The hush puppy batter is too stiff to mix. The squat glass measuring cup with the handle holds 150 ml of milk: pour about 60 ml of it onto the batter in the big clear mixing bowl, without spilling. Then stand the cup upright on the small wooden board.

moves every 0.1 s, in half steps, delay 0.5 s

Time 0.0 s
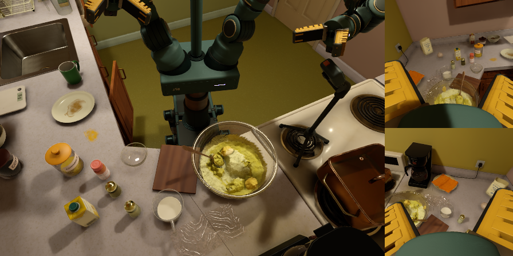C555 R463565371538529412417470454087e427558496 L578583372412512453458530586087e590552469

hold
R501502496501500501500
R502506491502498504500
R505518480502494510500
R508530467505490515500
R509544454508486521500
R514560446508484524495
R516570441508482527500
R516580441508482527491
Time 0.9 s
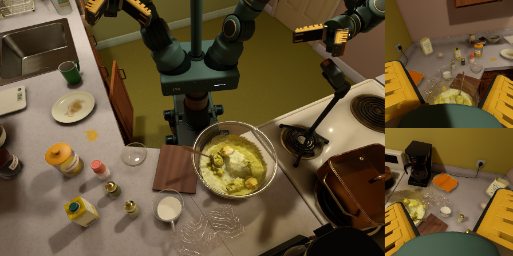C555 R463566369539531413419467452087e427557493 L578583372412512453458530586087e590552469

R513582444510484525500
R512586446510484525491
R512586448507484525500
R512590448507484525491
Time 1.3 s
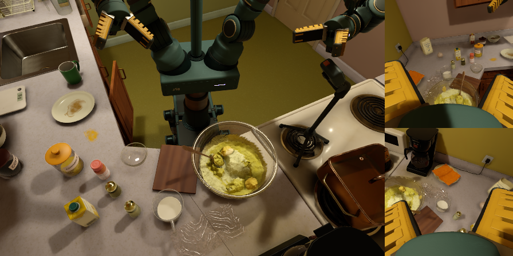C555 R466579357542544420432457441083e426553478 L578583372412512453458530586087e590552469

R512590451508486524500
R512594451508486524491
R511594453507486522500
R509594454507484522492
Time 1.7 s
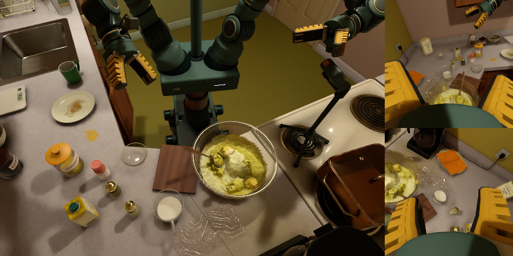C555 R469597346542556429449450430067e430551461 L578583372412512453458530586087e590552469

R511594456508484524500
R511596458508484524497
R509592460508486524500
R508594461507486525500
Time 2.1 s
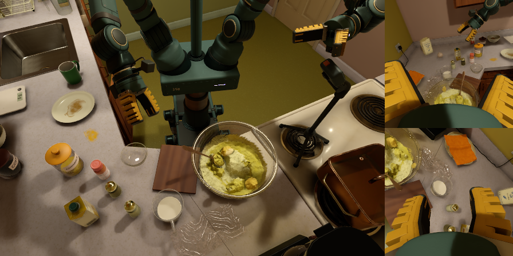C555 R472617335539567437466447423053e438551442 L578583372412512453458530586087e590552469

R511596461508484527500
R510594463508482527500
R508590467510482528500
R507586471510482528500
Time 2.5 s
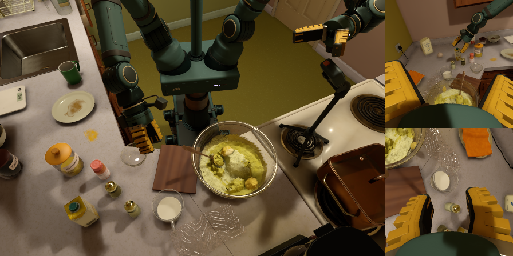C555 R474637326533577445485447416046e445556424 L578583372412512453458530586087e590552469

R506574476508484527500
R505560483507486522500
R502542489505490518500
R501524493503494511500
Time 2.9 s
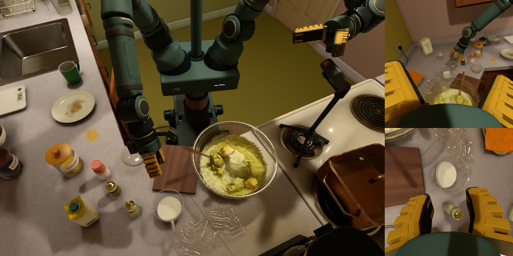C555 R476657318523586455506452412046e455565408 L578583372412512453458530586087e590552469

R503510497500496506500
hold
hold
R500504500
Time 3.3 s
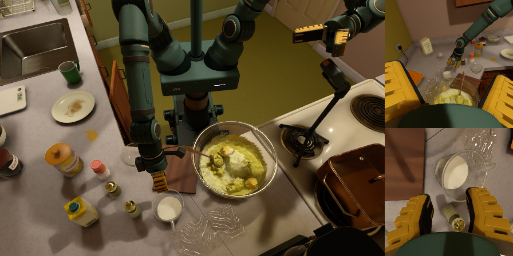C555 R477670314513591461523459412046e465573399 L578583372412512453458530586087e590552469

R503510500
R503520497
R503530494
R502538491
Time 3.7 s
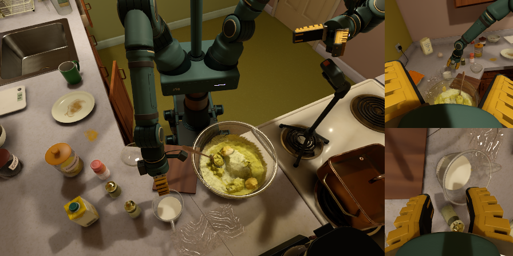C555 R477672313511592462526460412046e466574398 L578583372412512453458530586087e590552469

R505544491
R502542491
R501534493
R503522494
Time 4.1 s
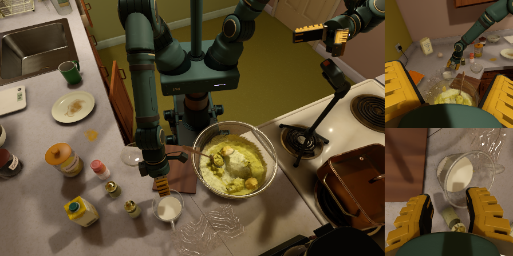C555 R477676313511592462525460412046e467577396 L578583372412512453459530586087e590552469

R503514497
R501506499
hold
hold
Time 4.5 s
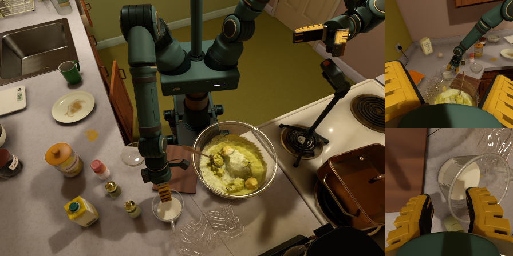C555 R478684311511592462526460412046e467582391 L578583372412512453458530586087e590552469

R500500500500500500460
R500500500500500500460
R500500500500500500460
hold
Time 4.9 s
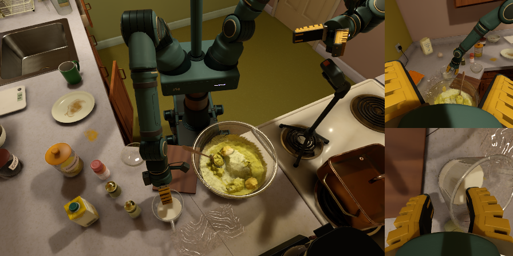C555 R478686310511592462525460412046e467584390 L578583372412512453459530586087e590552469

R500500500500500500460
R500500500500500500477
hold
hold
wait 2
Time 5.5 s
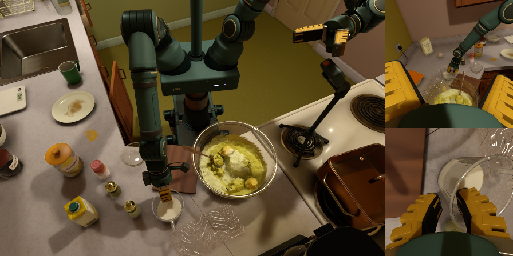C555 R478686310511592462525460412006e467584390 L578583372412512453459530586087e590552469

R500498500
R500492500
R500478500
R500462500
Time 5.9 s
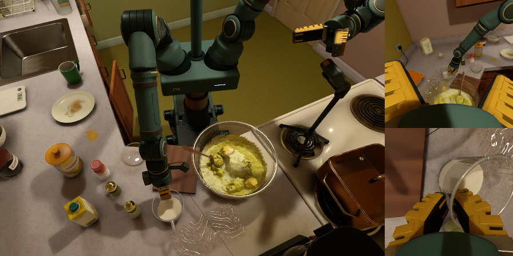C555 R478686310511592462525460412004e467584391 L578583372412512453459530586087e590552469

R500452500
R501448499496500499500
R501452499
R500468500
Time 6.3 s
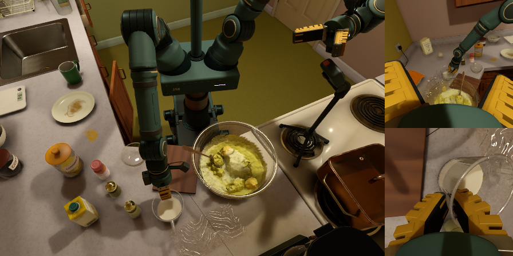C555 R478684310511592462525461412003e467582391 L578583372412512453459530586087e590553469

R500482500
R500492500
hold
hold
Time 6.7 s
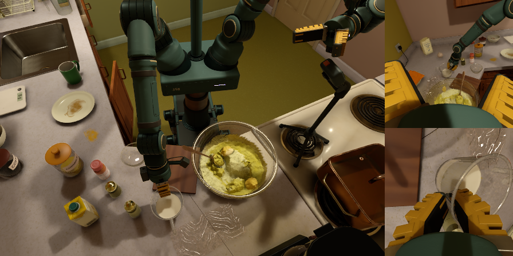C555 R478675310511591461525460412003e467577395 L578583372412512453459530586087e590552469

R500488503
R505476507
R510458512497500500500
R519442518
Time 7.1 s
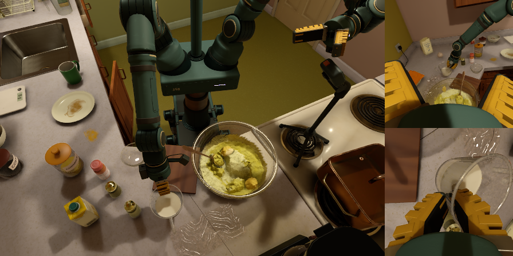C555 R478673310511591461525460412003e467576396 L578583372412512453459530586087e590552469

R531424528496500499500
R540418539496502499500
R552420547493502499500
R562432554493500499500
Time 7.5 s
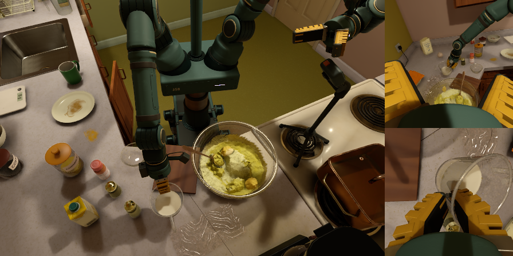C555 R479668312511591461525459412003e468574399 L578583372412512453459530586087e590552469

R569446560494500500500
R574460565496498504500
R578476566498496509500
R581488566498496514500
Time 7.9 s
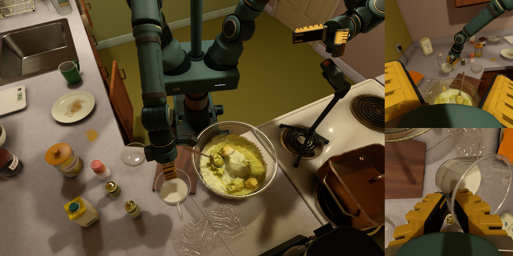C555 R487652319511590458524457413003e472563411 L578583372412512453459530586087e590552469

R578500563497496524500
R568506556496494531500
R559514548497494536500
R548516536496496537500
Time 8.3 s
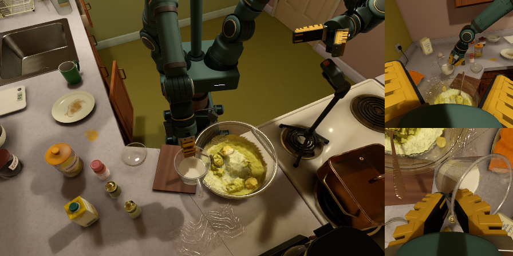C555 R503643333509589456527455415003e481556424 L578583372412512453459530586087e590552469

R537520525495498538500
R531522520495498538500
R522524515496498537500
R517524511496498537500
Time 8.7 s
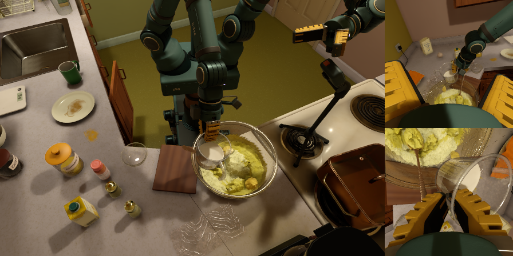C555 R517645345492589454539461417003e502558437 L578583372412512453459530586087e590552469

R512524505496500537500
R511522502496500534500
R507516501496500529500
R506510503495500523500
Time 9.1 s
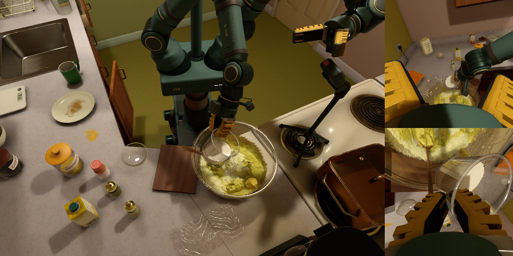C555 R524650349469582452550471418003e521568444 L578583372412512453458530586087e590552469

R504504501497498519500
R504502501496500516500
R506500500496500516500
R506498500496500516500
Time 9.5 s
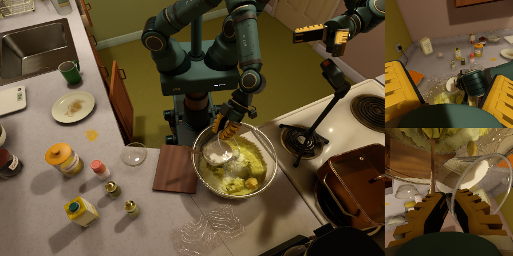C555 R526655350449571450556482419003e534580447 L578583372412512453458530586087e590552469

R504498501498500514500
R506498503498500514500
R506498503496500516500
R507498501496500516500
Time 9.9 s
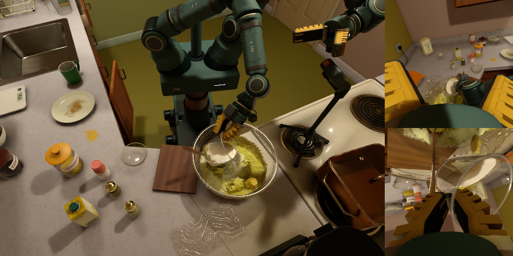C555 R527656350441563449558488419003e539587449 L578583372412512453459530586087e590552469

R506498500498500511500
R503498500498500509500
hold
R501498501
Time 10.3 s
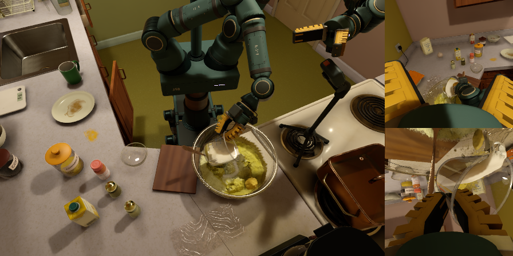C555 R528655350435555448559494419003e542592450 L578583372412512453459530586087e590552469

hold
hold
hold
hold
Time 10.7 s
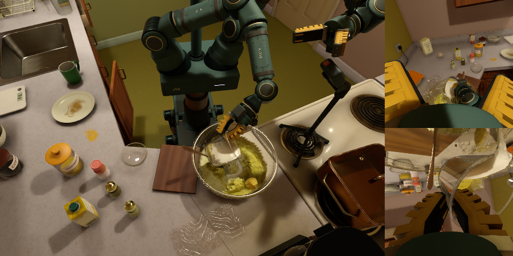C555 R529655350431550448559497419003e544595450 L578583372412512453459530586087e590552469

hold
hold
hold
hold
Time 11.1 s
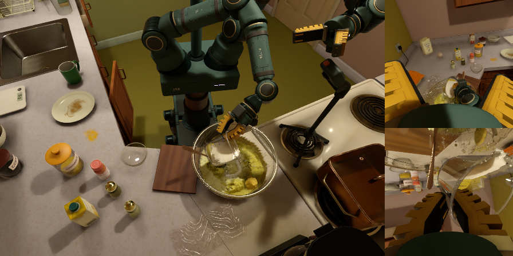C555 R529655350431550448559497419003e544595450 L578583372412512453459530586087e590552469

hold
hold
hold
hold
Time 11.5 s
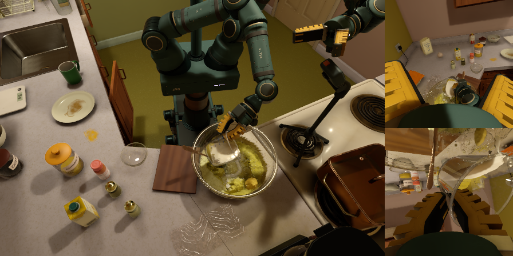C555 R529655350431550448559497419003e544595450 L578583372412512453459530586087e590552469

R501498501500500503500
R501498501499500504500
R503498500499500504500
hold
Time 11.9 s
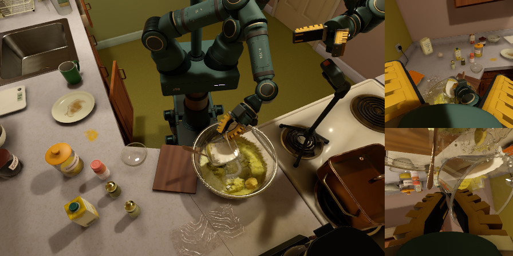C555 R529655350431550448559497419003e544595450 L578583372412512453459530586087e590552469

hold
R499498501
hold
hold
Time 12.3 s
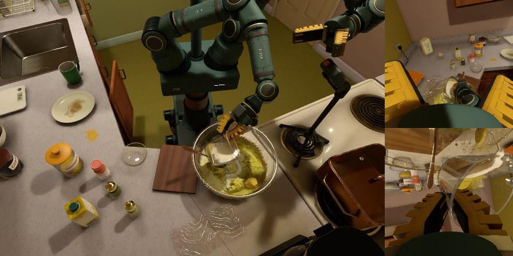C555 R529655350430549448559498419003e544596450 L578583372412512453459530586087e590552469

hold
hold
hold
hold
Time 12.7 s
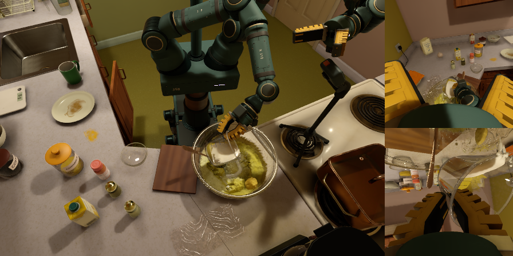C555 R529655350430549448559499419003e544596450 L578583372412512453459530586087e590552469

hold
hold
hold
hold
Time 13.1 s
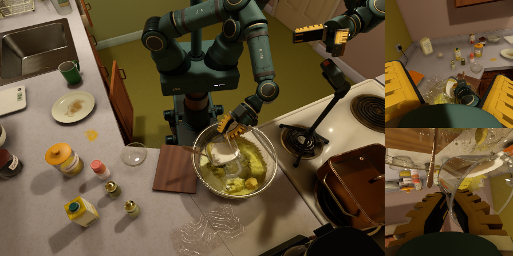C555 R529655350430549448559499419003e544596450 L578583372412512453459530586087e590552469

R497498500500500494500
R496498499499500489500
R493488499501500482500
R490472499500500476500
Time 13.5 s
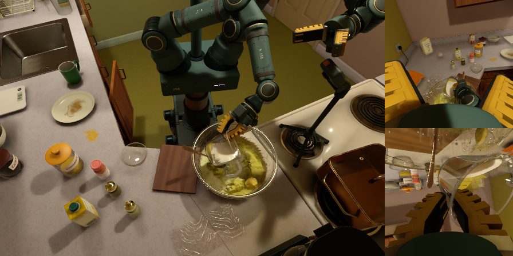C555 R529655350430549448559499419003e544596450 L578583372412512453459530586087e590552469

R483450498501500469500
R476436494503500464500
R464434486502500462500
R454442479501500463500
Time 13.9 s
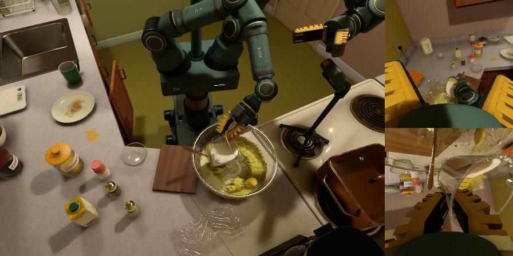C555 R529654350434555448559495419003e542592450 L578583372412512453459530586087e590552469

R445456474501500463500
R438472470504500463500
R429490468504500463500
R426506465501500463500
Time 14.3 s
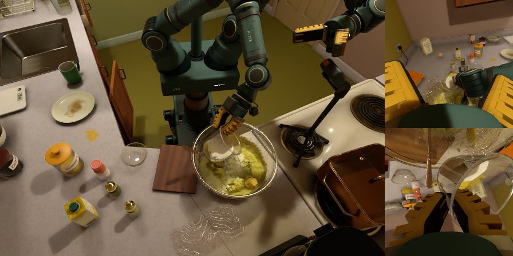C555 R524643349450571450556482419003e529574448 L578583372412512453459530586087e590552469

R421520465501498463500
R422528467504496463500
R422538467504498463500
R424546471503498464500
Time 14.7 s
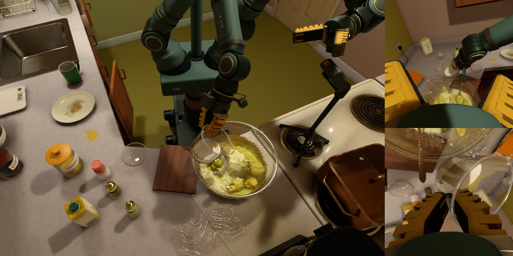C555 R510637342471583452549470418003e509560441 L578583372412512453459530586087e590552469

R424554477503496467500
R423560484503494470500e388520444
R430566496502496480500
R445572510501496490500
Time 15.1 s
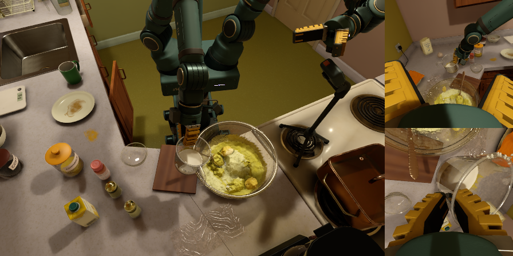C555 R494643335496589455541460418003e485555428 L578583372412512453458530586087e590552469

R467578530498496496500
R485582543499496499500
R499576545
R509566538
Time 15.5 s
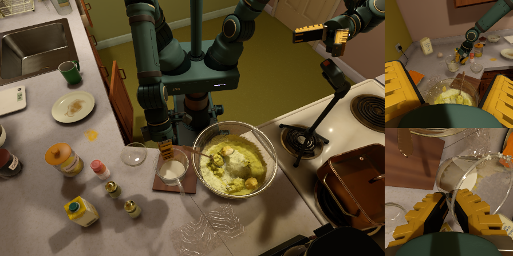C555 R477656331516589457535454418003e462558417 L578583372412512453458530586087e590552469

R510552525
R506538514
R502524507
R502516504
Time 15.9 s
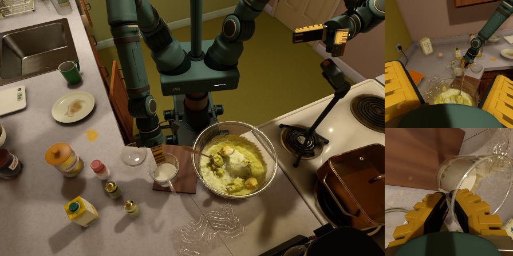C555 R473673339518589457536454419003e453563410 L578583372412512453459530586087e590552469

hold
R501502501
R501502501
hold
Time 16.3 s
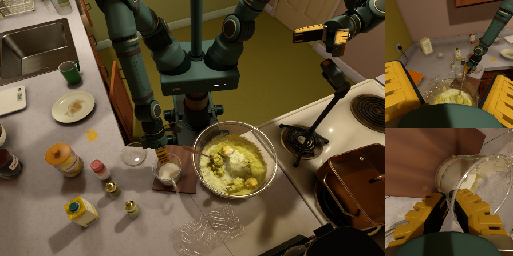C555 R474682342518589458536454419003e451568406 L578583372412512453459530586087e590552469

hold
hold
hold
hold
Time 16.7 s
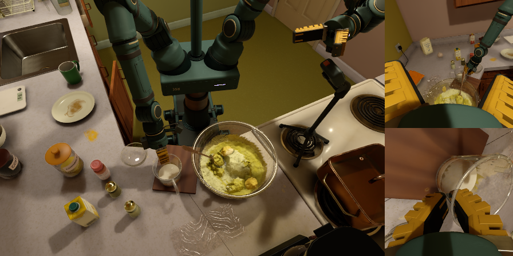C555 R474683342517589457536454419003e451568405 L578583372412512453459530586087e590552469

hold
hold
hold
hold
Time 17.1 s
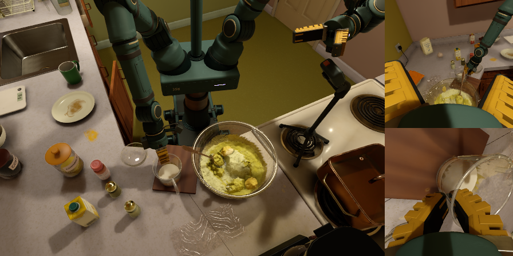C555 R474683342518589457536454419003e451568405 L578583372412512453459530586087e590552469

hold
hold
hold
hold
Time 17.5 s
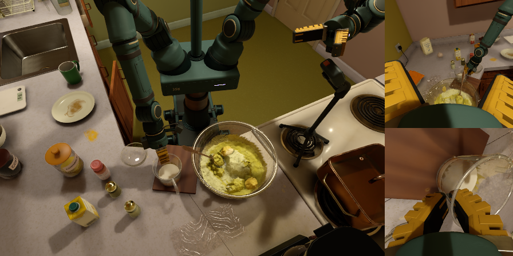C555 R474683342518589457536454419003e451568405 L578583372412512453459530586087e590552469

hold
hold
R500498500499500501500
hold
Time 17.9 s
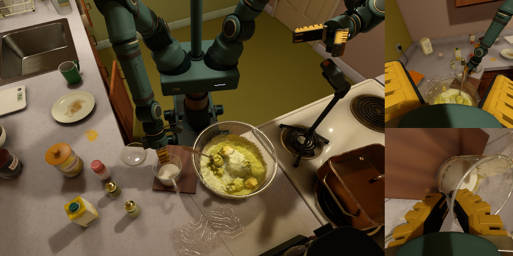C555 R474683342518589457536454419003e451568405 L578583372412512453459530586087e590552469

hold
hold
R500498500
hold
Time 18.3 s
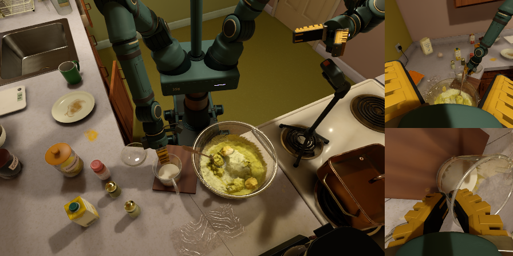C555 R474683343517589457536454419003e451568405 L578583372412512453459530586087e590552469

hold
hold
hold
R500500500500500500538
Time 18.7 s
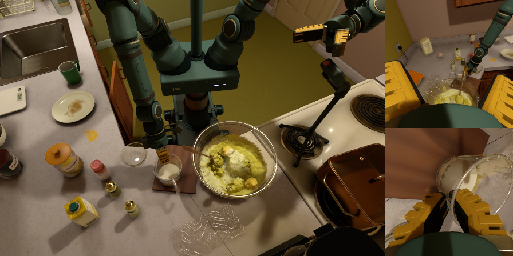C555 R474683343517589457536454419003e452568405 L578583372412512453459530586087e590552469

hold
hold
hold
hold
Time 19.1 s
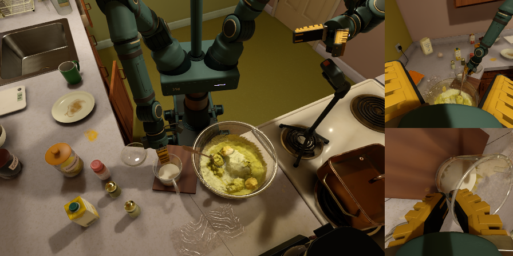C555 R474683343517589457537454419003e452568405 L578583372412512453459530586087e590552469

hold
R499496501501500499500
R499490501503500497500
R496476504501498496500
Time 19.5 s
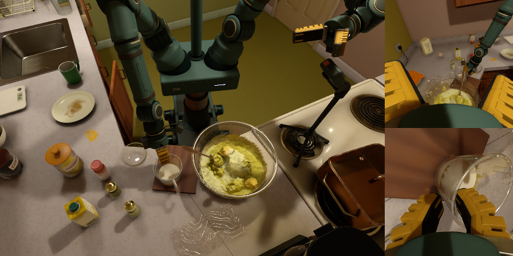C555 R474683343517589457537454419044e452568405 L578583372412512453459530586087e590552469

R495456512
R491436522500500500500
R487420529
R486420533
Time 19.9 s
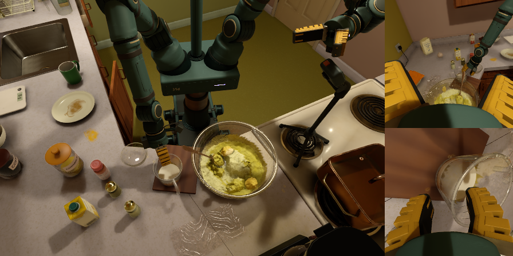C555 R474682343518589458536454419046e451567406 L578583372412512453459530586087e590552469

R486434530
R488452525
R491470516
R495482509
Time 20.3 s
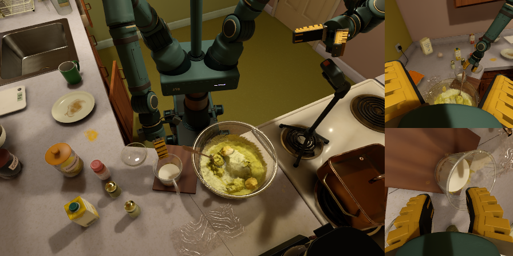C555 R472669347519589458536454419046e451559417 L578583372412512453459530586087e590552469

hold
hold
hold
hold
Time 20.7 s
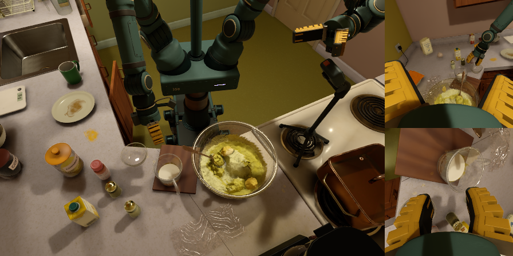C555 R470658352519589458536454419046e450553429 L578583372412512453459530586087e590552469

hold
hold
hold
hold
